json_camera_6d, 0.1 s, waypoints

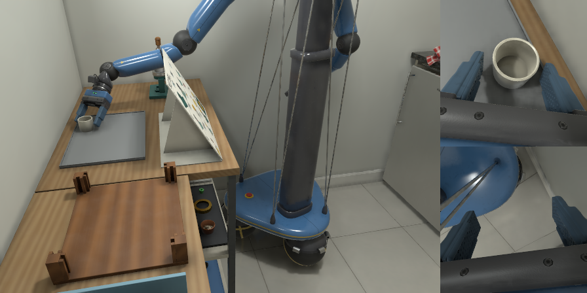R 439 -157 1880, -3 83 56, 19 -55 81, 94. L -492 -94 1269, -25 90 -35, -95 -15 29, 74. Base. Camera 1420, -2 -87 -49
{"right": {"position": [0.439, -0.157, 1.880], "rotation": [-0.982, -0.133, 0.136, 0.188, -0.549, 0.815], "gripper": 0.094}, "left": {"position": [-0.492, -0.094, 1.269], "rotation": [-0.212, -0.399, -0.892, -0.945, -0.149, 0.291], "gripper": 0.074}, "base": [0.000, 0.000, 0.000]}

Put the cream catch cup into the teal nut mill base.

{"right": {"position": [0.439, -0.157, 1.880], "rotation": [-0.982, -0.132, 0.135, 0.186, -0.548, 0.815], "gripper": 0.094}, "left": {"position": [-0.492, -0.091, 1.271], "rotation": [-0.212, -0.399, -0.892, -0.945, -0.150, 0.291], "gripper": 0.034}, "base": [0.000, 0.000, 0.001]}
